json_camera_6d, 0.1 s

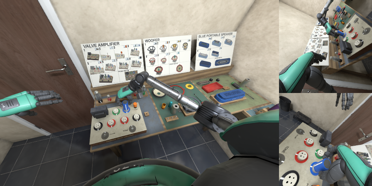R -91 68 589, -1 68 73, -100 4 -5, 38, tips 15 19 124, 24 72 125, 6 72 125, -10 43 56, -22 41 51. L -429 64 431, -7 19 98, -83 53 -16, 96, tips 15 12 123, 21 -106 124, 4 -106 125, -13 -107 122, -28 -104 102. Base. Head -14 46. Camera 603, 1 -68 -73
{"right": {"position": [-0.091, 0.068, 0.589], "rotation": [0.061, 0.733, -0.677, -0.998, 0.038, -0.049], "gripper": 0.038, "thumb": [0.015, 0.019, 0.124], "index": [0.024, 0.072, 0.125], "middle": [0.006, 0.072, 0.125], "ring": [-0.010, 0.043, 0.056], "little": [-0.022, 0.041, 0.051]}, "left": {"position": [-0.429, 0.064, 0.431], "rotation": [0.548, 0.828, -0.122, -0.834, 0.528, -0.162], "gripper": 0.096, "thumb": [0.015, 0.012, 0.123], "index": [0.021, -0.106, 0.124], "middle": [0.004, -0.106, 0.125], "ring": [-0.013, -0.107, 0.122], "little": [-0.028, -0.104, 0.102]}, "base": [0.000, 0.000, 0.000], "head": [-0.249, 0.800]}

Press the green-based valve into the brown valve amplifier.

{"right": {"position": [-0.091, 0.068, 0.589], "rotation": [0.061, 0.734, -0.677, -0.998, 0.037, -0.049], "gripper": 0.049, "thumb": [0.015, 0.015, 0.124], "index": [0.024, 0.079, 0.125], "middle": [0.006, 0.079, 0.125], "ring": [-0.010, 0.041, 0.061], "little": [-0.021, 0.040, 0.055]}, "left": {"position": [-0.429, 0.064, 0.431], "rotation": [0.548, 0.828, -0.122, -0.834, 0.528, -0.162], "gripper": 0.096, "thumb": [0.015, 0.012, 0.123], "index": [0.021, -0.106, 0.124], "middle": [0.004, -0.106, 0.125], "ring": [-0.013, -0.107, 0.122], "little": [-0.028, -0.104, 0.102]}, "base": [0.000, 0.000, 0.000], "head": [-0.250, 0.798]}
